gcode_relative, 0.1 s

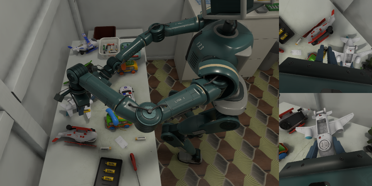R 622 230 794, 47 71 -53, 86 -51 8, 46. L 578 394 896, 12 18 -98, 72 -69 -4, 13. Base. Camera 216 783 1614, 15 -60 -79, -97 -24 0

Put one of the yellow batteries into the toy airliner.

T1 G91 G1 X0.0 Y0.0 Z0.0 A0.0 B0.0 C0.0 S36.8
T2 G91 G1 X14.4 Y-21.8 Z-1.3 A0.4 B-2.5 C3.5 S8.2
